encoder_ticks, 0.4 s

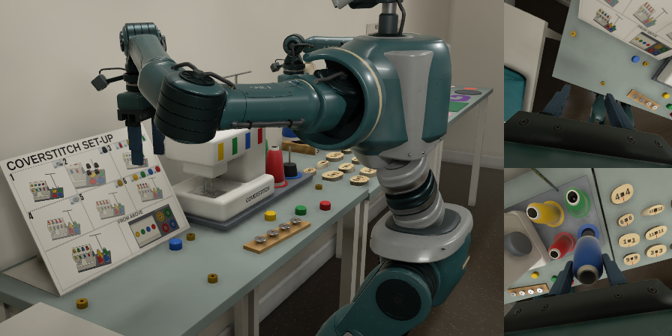R joints 100 70 -98 89 -87 91 -156, 465 -431 231, 1 0 -100, -9 -100 0, 51. L joints 119 79 -102 118 -77 102 -131, 356 357 303, -1 -1 -100, 16 -99 1, 64. Torso joints 377. Base. Camera -363 1148 599, 50 -81 -30, -85 -53 0
3182,2841,937,3066,1060,3085,279,51,3398,2951,891,3390,1174,3207,556,64,377,0,0,2048

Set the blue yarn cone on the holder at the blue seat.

3158,2830,929,3040,1050,3055,263,46,3398,2951,891,3390,1175,3208,555,64,376,0,0,2048
